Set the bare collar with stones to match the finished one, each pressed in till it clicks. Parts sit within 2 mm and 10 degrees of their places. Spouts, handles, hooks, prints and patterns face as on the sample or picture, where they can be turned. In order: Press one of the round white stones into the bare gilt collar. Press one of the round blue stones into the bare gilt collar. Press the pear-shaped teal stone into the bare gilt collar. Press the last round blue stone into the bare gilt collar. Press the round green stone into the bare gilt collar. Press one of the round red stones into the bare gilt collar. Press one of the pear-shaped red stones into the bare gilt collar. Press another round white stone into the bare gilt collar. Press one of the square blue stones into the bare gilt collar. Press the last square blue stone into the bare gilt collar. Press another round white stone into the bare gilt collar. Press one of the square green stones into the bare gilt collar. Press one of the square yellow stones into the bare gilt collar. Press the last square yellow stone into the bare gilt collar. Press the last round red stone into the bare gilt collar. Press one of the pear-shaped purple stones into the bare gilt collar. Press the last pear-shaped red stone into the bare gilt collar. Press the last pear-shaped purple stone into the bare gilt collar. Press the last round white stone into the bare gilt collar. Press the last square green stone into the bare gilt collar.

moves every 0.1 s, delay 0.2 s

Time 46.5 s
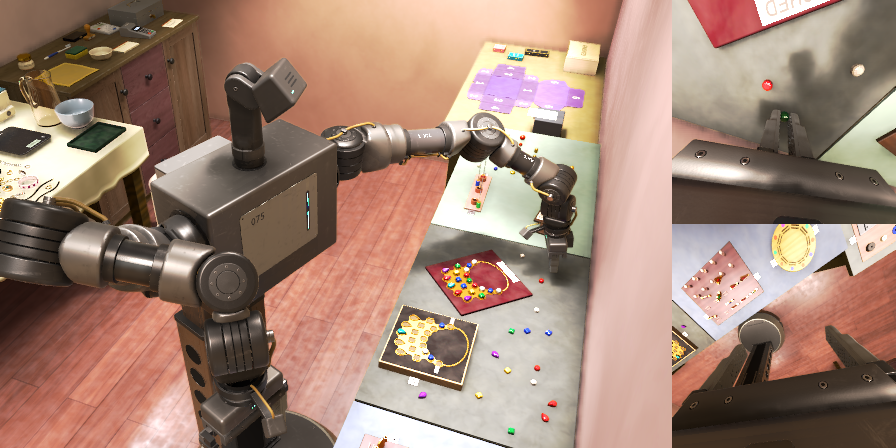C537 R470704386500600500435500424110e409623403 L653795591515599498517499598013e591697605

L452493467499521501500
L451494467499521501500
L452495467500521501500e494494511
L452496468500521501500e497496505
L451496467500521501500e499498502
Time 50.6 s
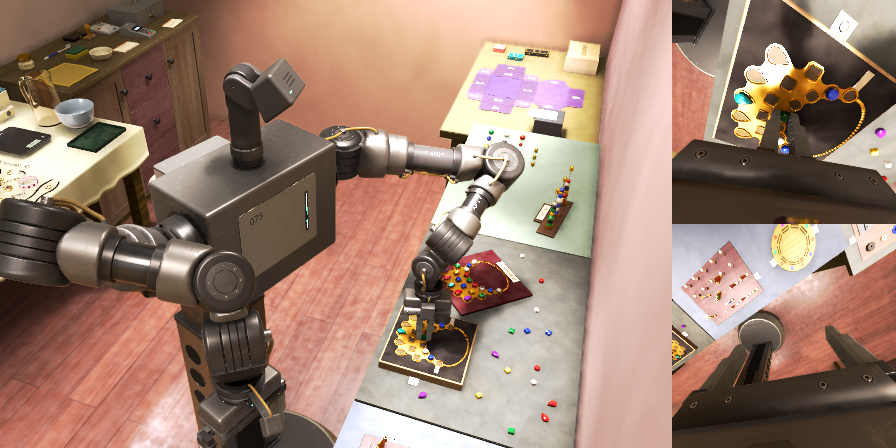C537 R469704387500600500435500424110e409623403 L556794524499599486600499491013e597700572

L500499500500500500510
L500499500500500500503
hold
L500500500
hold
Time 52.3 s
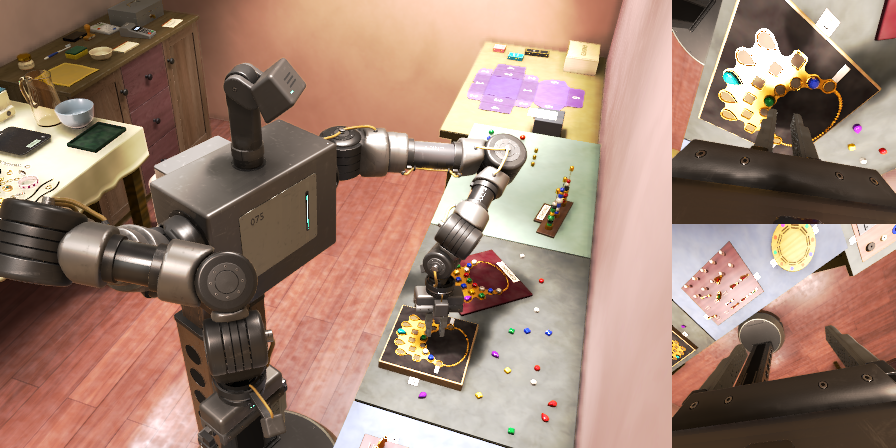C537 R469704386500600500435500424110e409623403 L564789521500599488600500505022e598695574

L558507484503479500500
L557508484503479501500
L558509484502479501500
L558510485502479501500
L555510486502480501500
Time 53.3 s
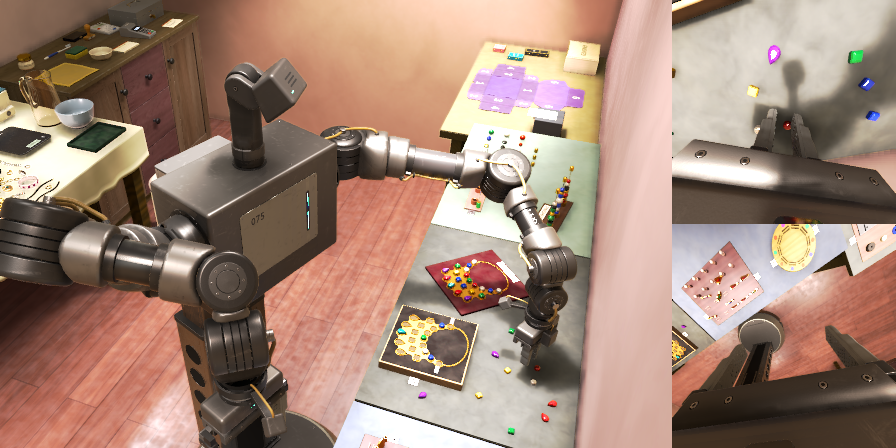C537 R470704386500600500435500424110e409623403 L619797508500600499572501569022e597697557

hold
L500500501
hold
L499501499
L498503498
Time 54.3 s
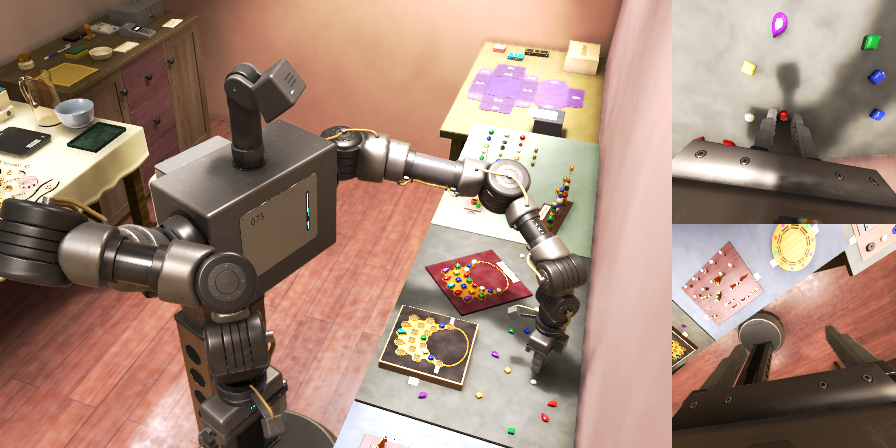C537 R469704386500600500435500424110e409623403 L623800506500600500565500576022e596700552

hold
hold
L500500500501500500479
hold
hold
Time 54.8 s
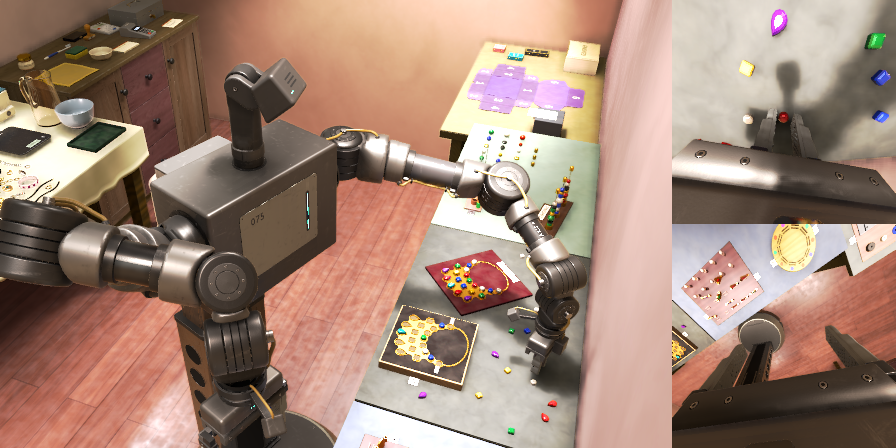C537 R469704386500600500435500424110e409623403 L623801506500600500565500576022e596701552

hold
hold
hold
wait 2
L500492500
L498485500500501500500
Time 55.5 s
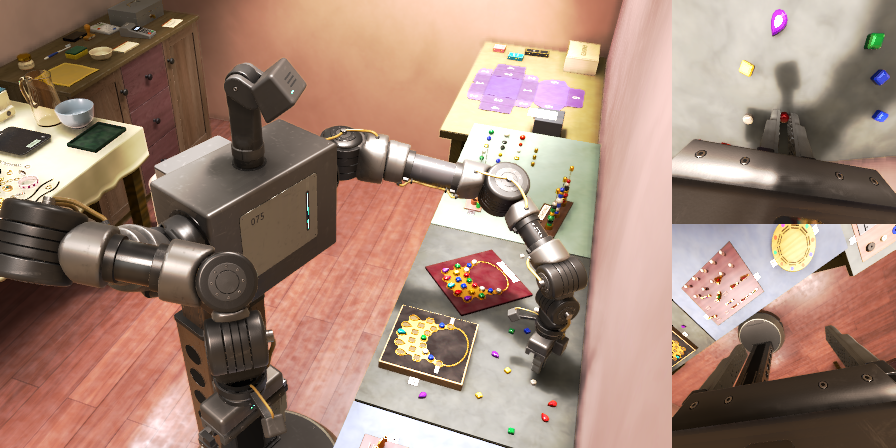C537 R469704386500600500435500424110e409623403 L623801506500600500565500576013e596701551

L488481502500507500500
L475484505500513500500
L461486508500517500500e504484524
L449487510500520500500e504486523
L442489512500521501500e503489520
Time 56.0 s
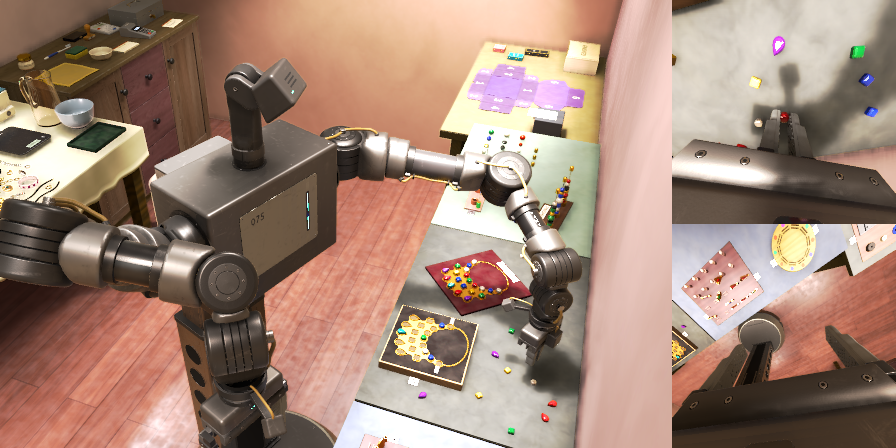C537 R470704386500600500435500424110e409623403 L617794507500600500573499568013e597697556

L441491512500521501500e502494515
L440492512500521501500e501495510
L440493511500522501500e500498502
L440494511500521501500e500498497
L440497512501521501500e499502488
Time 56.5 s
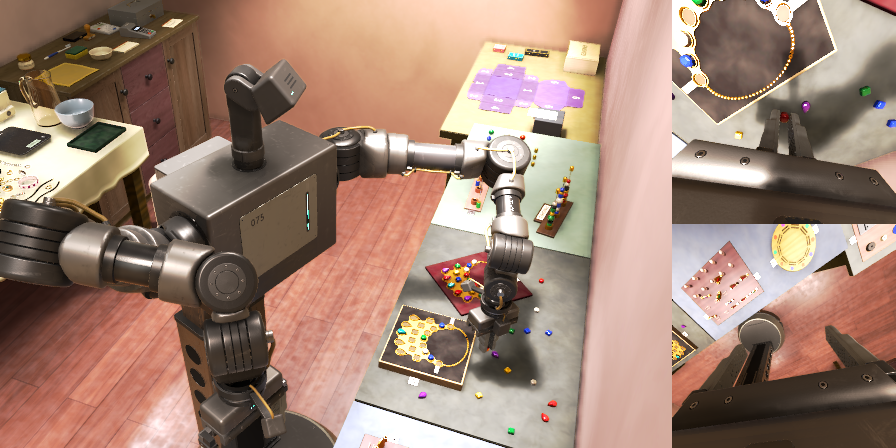C537 R469704386500600500435500424110e409623403 L589789512501600500592499538013e598692565

L443498511500521500500e498503482
L447499510500521500500
L456502509500520501500
L467505506501517501500
L482507503501510501500
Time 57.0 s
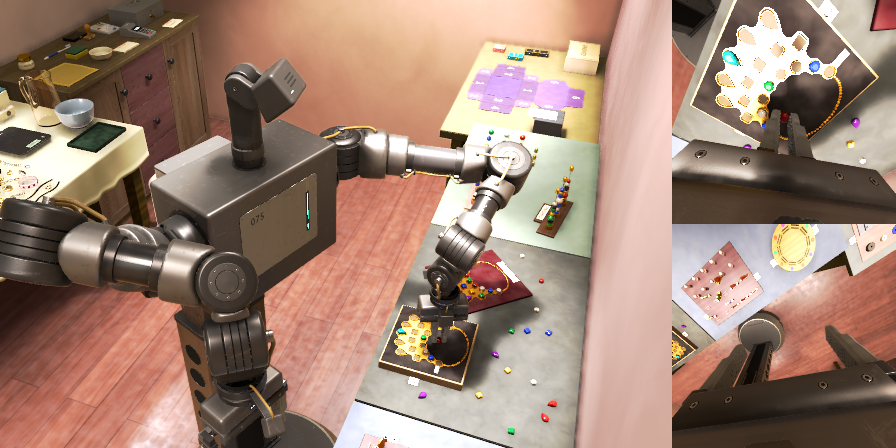C537 R469704386500600500434500424110e409623403 L561788517501600499600499502013e598692559

L493507501500504500500
L500504500
hold
hold
hold
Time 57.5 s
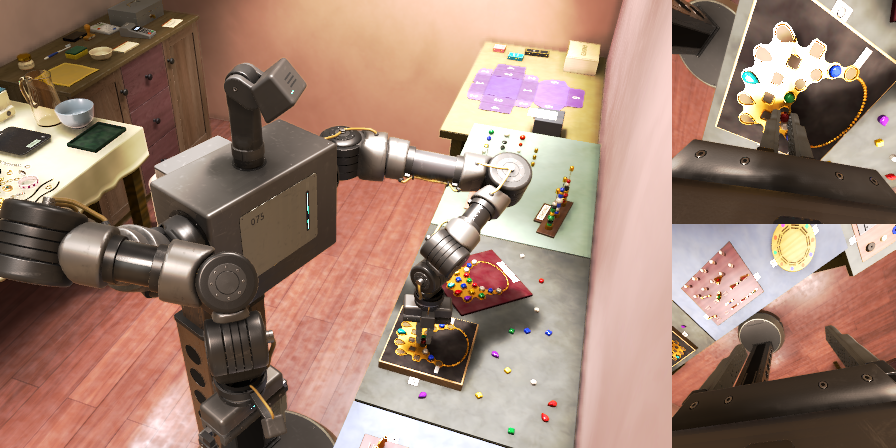C537 R470704386500600500435500424110e409623403 L554790518500600500600500490013e597696554

L500500500
L500502500
L500506501
L500509501
L500509500
L500507500
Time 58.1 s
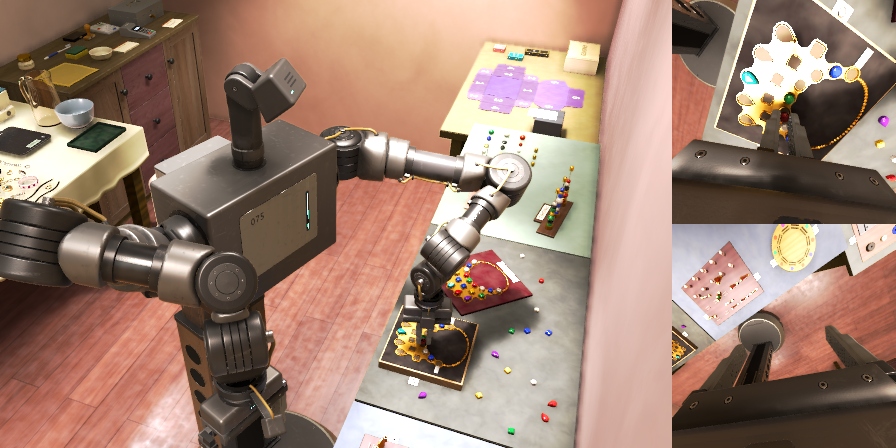C537 R469704386500600500435500424110e409623403 L554791518500600500600500490013e596697554

L499506500
L500508500
L500509500
L500509500
L500509500
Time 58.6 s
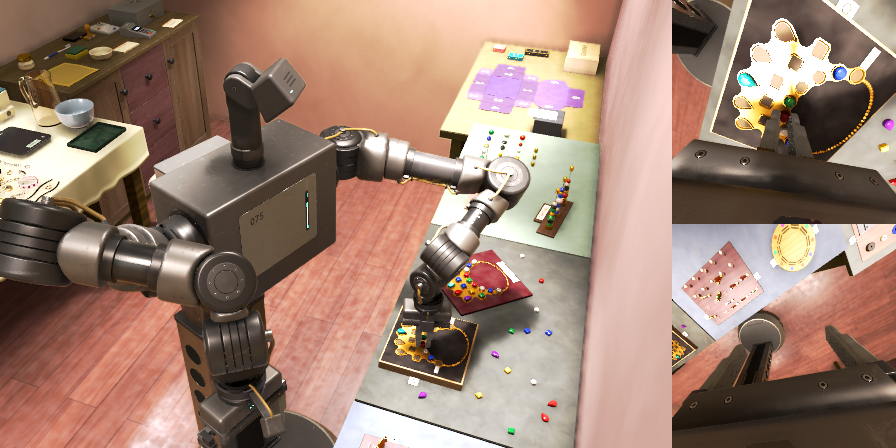C537 R469704386500600500435500424110e409623403 L554794518501600500600499490013e596699554

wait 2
L500504500
L500500500
hold
L500500500500500500510
L500499500500500500503
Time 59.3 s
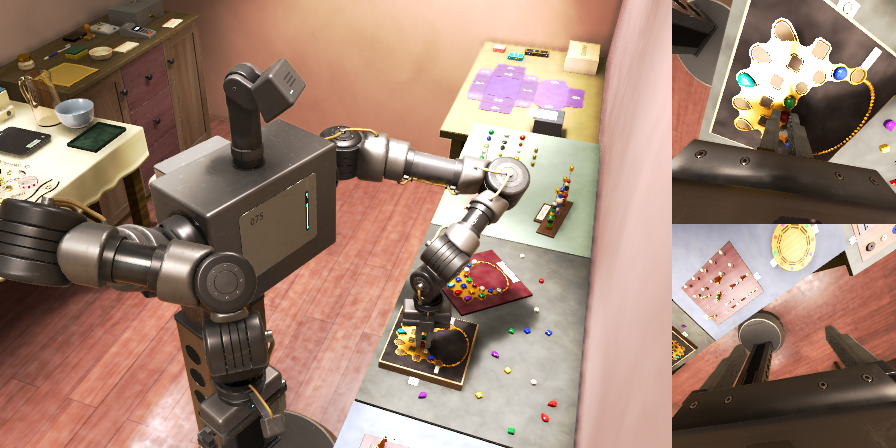C537 R469704386500600500435500424110e409623403 L554794518500600500600500490013e596700554

hold
L500500500
hold
hold
hold
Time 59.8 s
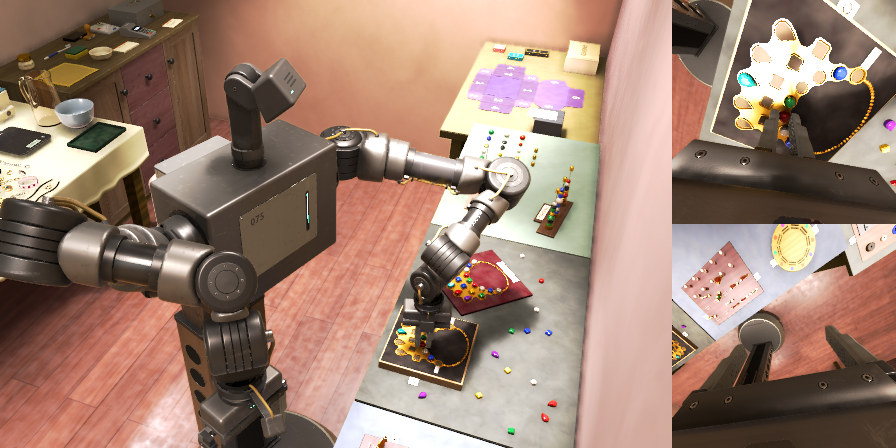C537 R469704386500600500434500424110e409623403 L554794518500600500600500490016e596699554

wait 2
L500493500
L501488498
L509486492499497500500
L519490485499494500507
L532495476498490500500e501489505
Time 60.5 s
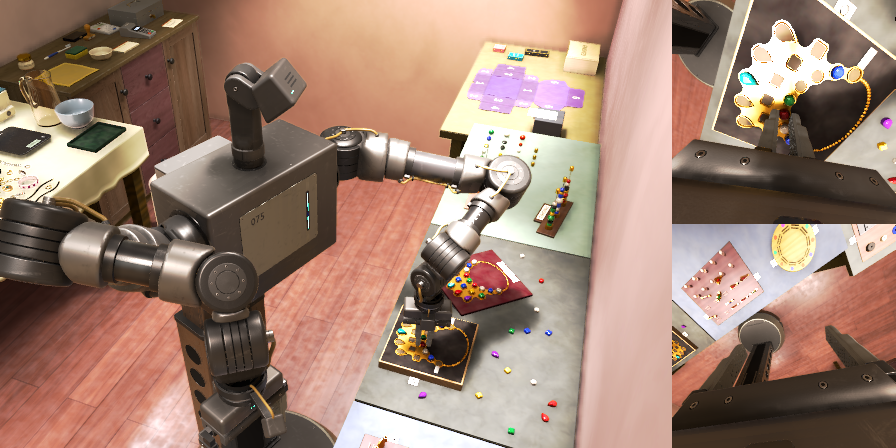C537 R470704386500600500435500424110e409623403 L555792518500600500600500490016e596698554

L541500469498488500500
L546503465497487500500
L547504463497486500500
L547506464497486499500
L547506464497486499500e497502485
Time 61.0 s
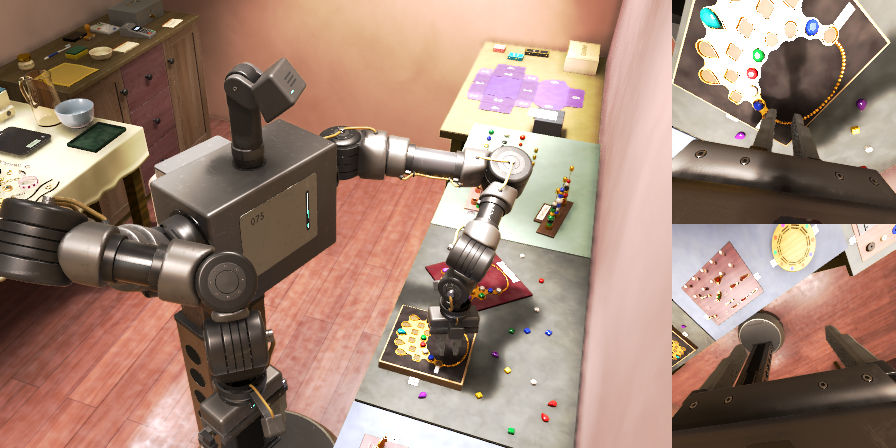C537 R469704386500600500435500424110e409623403 L570790506500600497600500506023e597694556

L547507464497486499500e496503483
L547507464497486499500e494505477
L547509464497486498500e492507474
L547509464497487498500
L545510466497487498500
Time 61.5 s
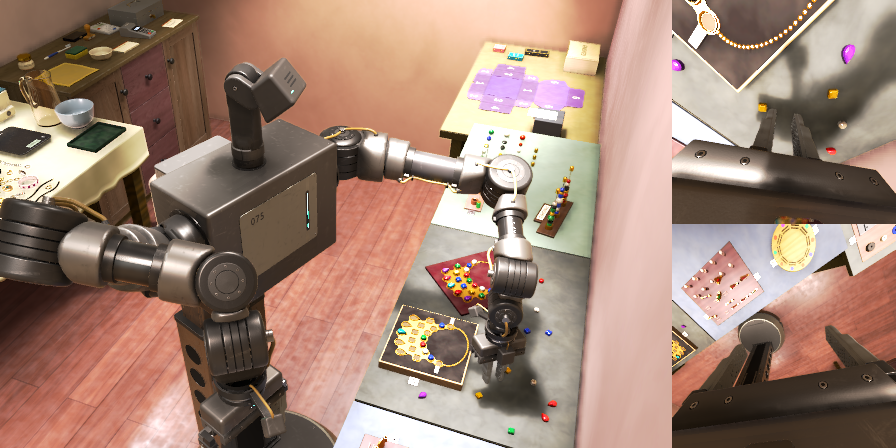C537 R469704386500600500434500424110e409623403 L594793489502600493595501530023e595696548

L541508467497487498500
L534507473497488498500
L526506480498491498500
L514504489499495499500
hold
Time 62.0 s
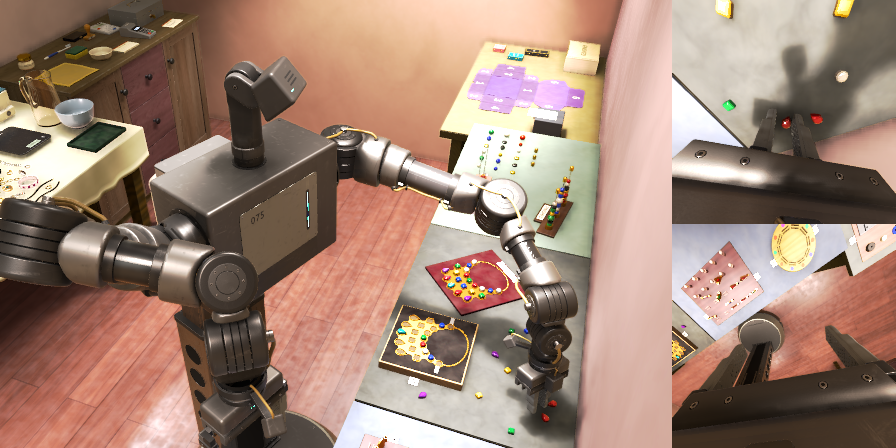C537 R470704386500600500435500424110e409622402 L615797473506599489586501550023e589701532

L501500500
hold
hold
L499505499
L498510499500501499500
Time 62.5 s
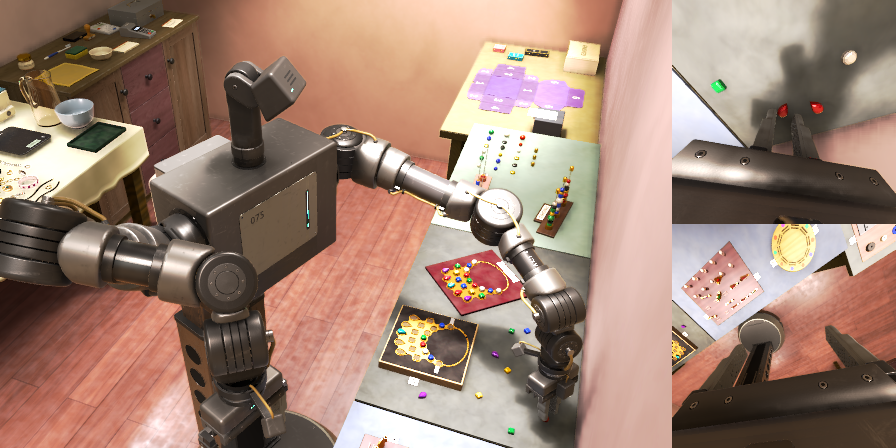C537 R469704386500600500435500424110e409622402 L619798470507599488584500554023e587703527

L498509499
L499505500
hold
hold
L500499501500500500478
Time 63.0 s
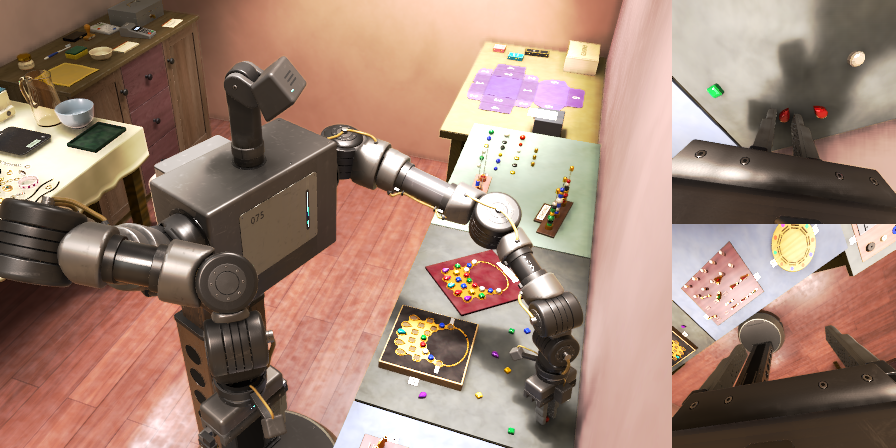C537 R469704386500600500435500424110e409622402 L619801470508599488585500553023e586705527

hold
hold
L500500500
hold
hold
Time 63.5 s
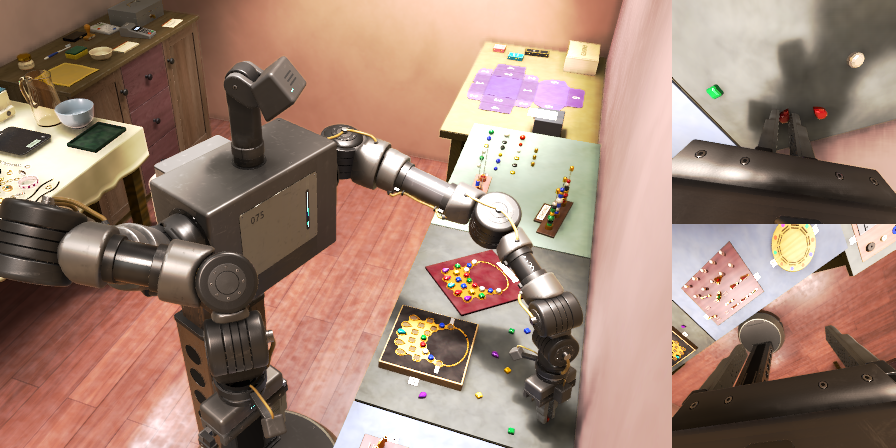C537 R469704386500600500435500424110e409622402 L619801470508599488585500553014e586705527

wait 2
L500492500
L499485501500501500500
L492483507500507500500
L482487516500514500500
L472488526500524500500e519480540
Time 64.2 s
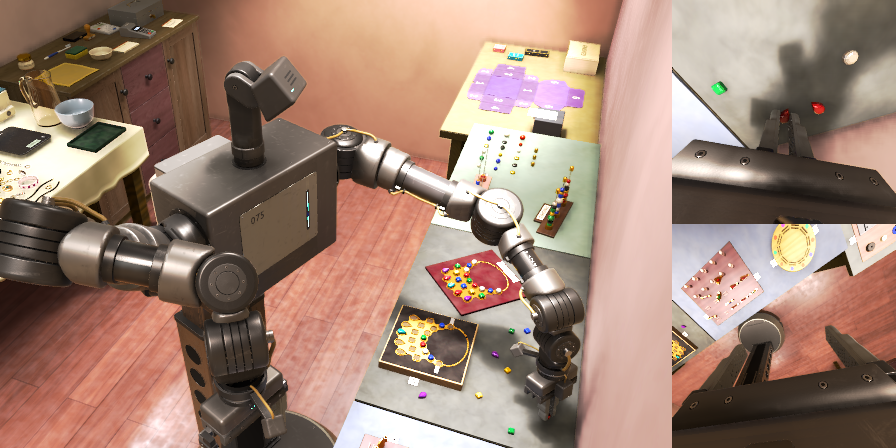C537 R470704386500600500435500424110e409622402 L618797470508599488585499552014e587703528

L465490533500531501500e518480543
L459491537500536501500e516482541
L458492538500538501500e512485538
L457493539501539501500
L458494539501539501500
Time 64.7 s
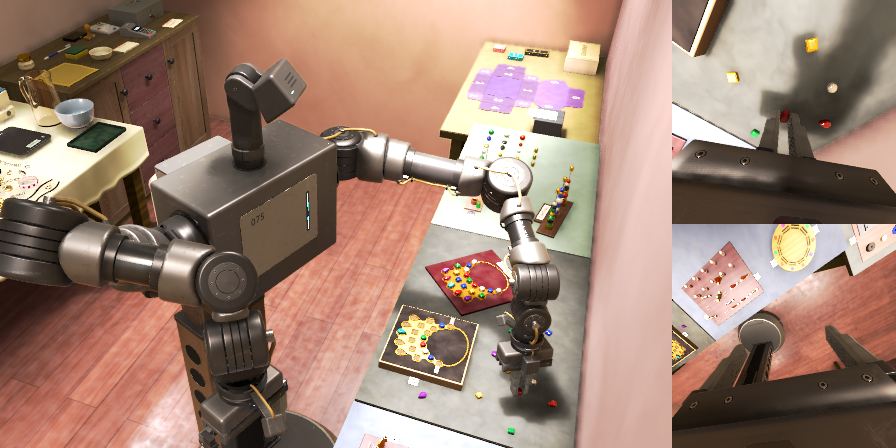C537 R470704386500600500435500424110e409623403 L603792484502599485600499508014e595695546

L458496539501539501500
L458496539500539501500
L458496539500538501500e503490522
L458496539500538501500
L458496538501538500500
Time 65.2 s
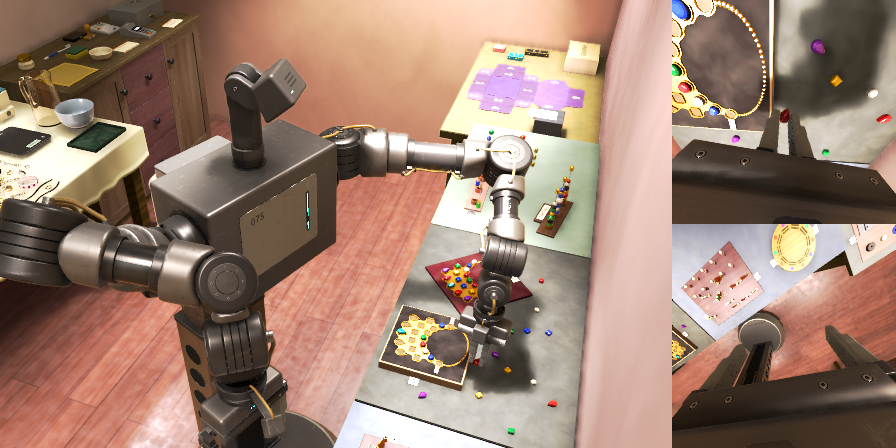C537 R469704386500600500434500424110e409623403 L582789503493599488584499445014e598690562

L459497539501538500500
L460498538500538500500
L460499540500538501500
L461500538501537501500e501502498
L463501535501535500500
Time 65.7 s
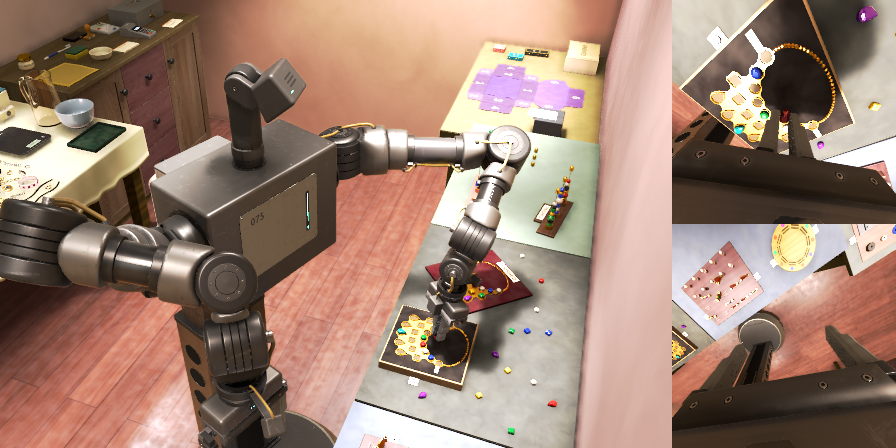C537 R469704386500600500435500424110e409623403 L561788522487599495533499405014e598688569

L471503528501529500500
L478505521500521500500
L488506512500511501500
L495506505
L500504501
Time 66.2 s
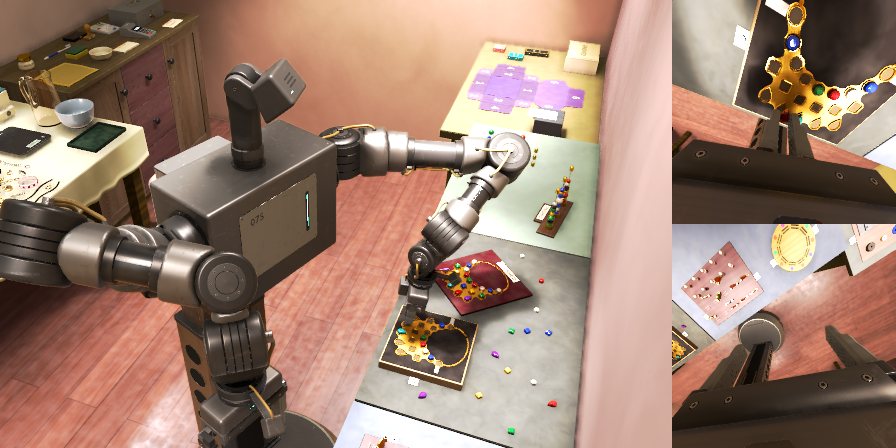C537 R469704386500600500435500424110e409623403 L546789536486599502484500401014e598691568

L500502500500500500500
hold
L500500499
hold
L500502500
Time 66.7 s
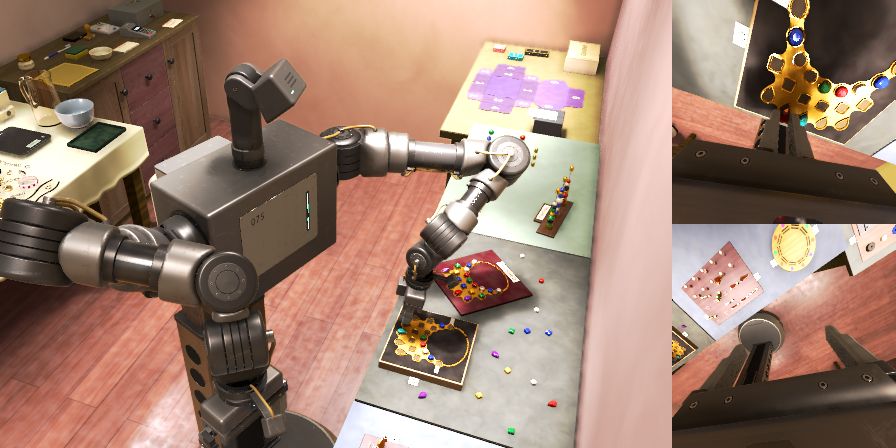C537 R469704386500600500435500424110e409623403 L545790536486599502482500402014e598693568

L500505501
L500508500e499510502
L500508500e499513505
L500507500e498513504
L500507500
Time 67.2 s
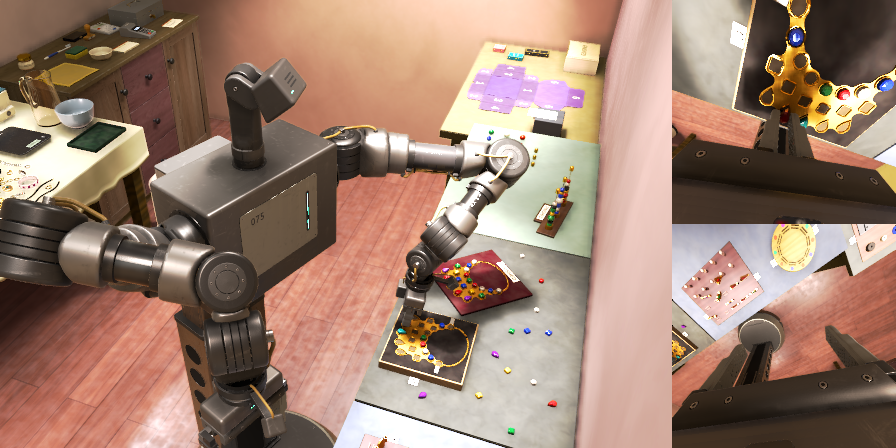C537 R469704386500600500434500424110e409623403 L545793536486599502482500402014e598695568

L500507500
L500509500
L500510500500500500500
hold
hold
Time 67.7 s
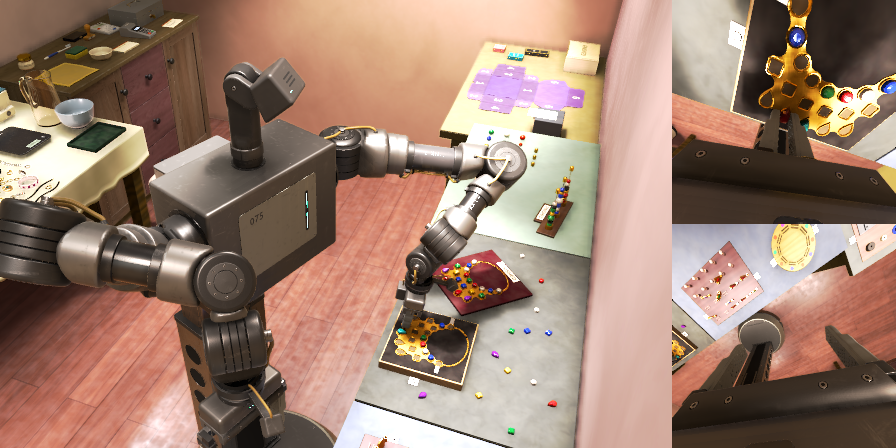C537 R469704386500600500435500424110e409623403 L546794536486599502482500402014e598698569

L500504500
L500501500
L500500500500500500500
L500500500500500500510
L500500500500500500503
hold
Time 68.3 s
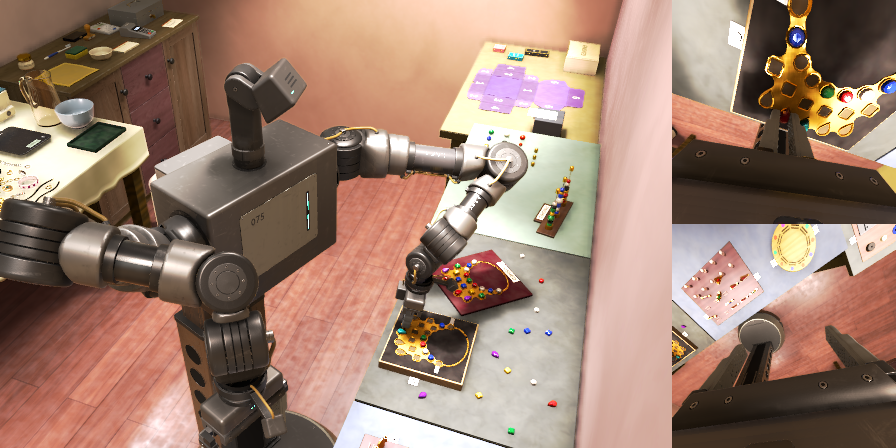C537 R470704386500600500435500424110e409623403 L546794536486599502482500402014e598698569

hold
hold
hold
hold
L499493500
L501487501
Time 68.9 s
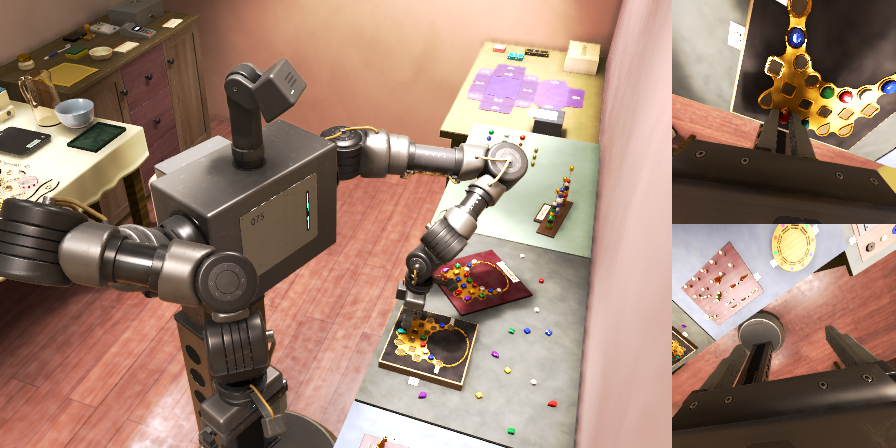C537 R470704386500600500434500424110e409623403 L546794536486599502482500402017e598698569

L508486505500495499500
L517489511500489499505
L528492520500483499500
L536495527500480499500
L539498533500479498500
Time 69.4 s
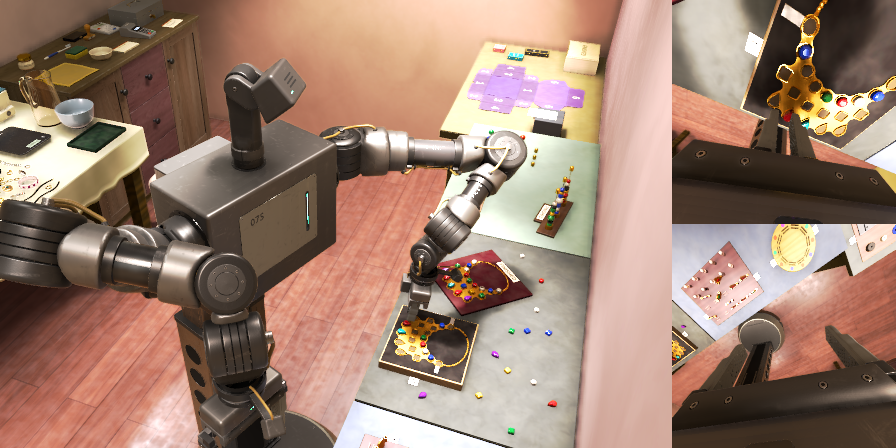C537 R469704386500600500434501424110e409623403 L550789539487599501491500400017e598694575

L538499534500479498500
L538500533501479498500
L540500532501479498500
L540501531501479498500
L541501532501479498500
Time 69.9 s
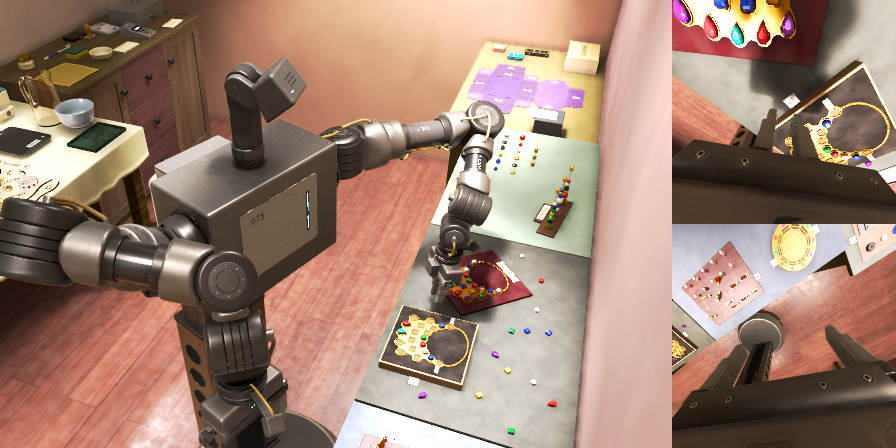C537 R469704387500600500435500424110e409623403 L569788555490599497527500404022e590690607

L541502532501479498500
L540502532501479499500
L540503532501479499500
L541503532501479498500
L540503532501479498500
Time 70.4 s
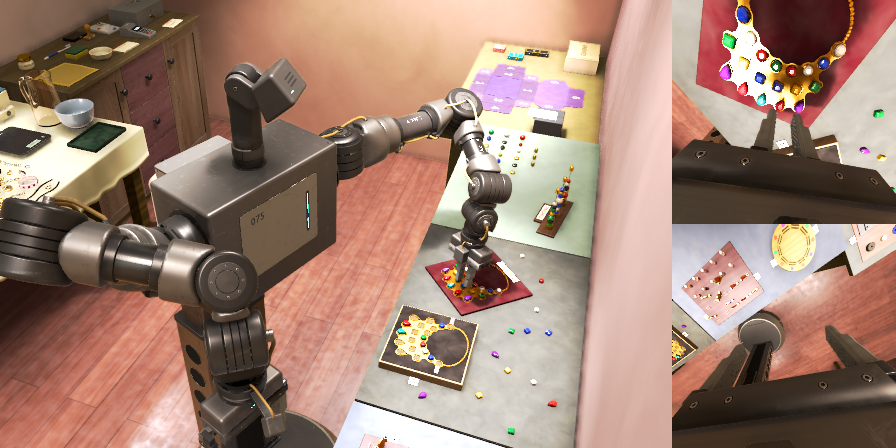C537 R469704387500600500435500424110e409623403 L589788571493600495560500420022e580691625

L540504532502479498500
L541504532502479498500
L541504532502479499500
L540505533502479499500
L540506532502479499500
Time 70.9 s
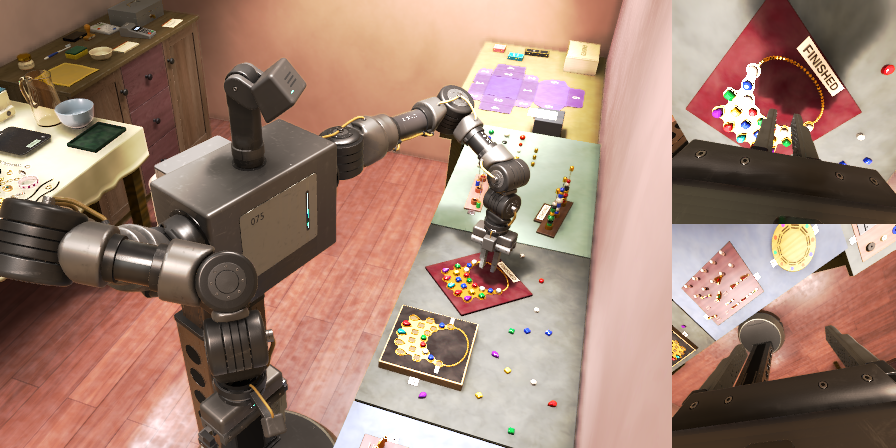C537 R469704386500600500435500424110e409623403 L609790588497600496584500446022e576691631

L540507532502479499500
L540507532502479499500e512501484
L538508531502479499500e513502480
L536509528502479499500
L527511522502482499500
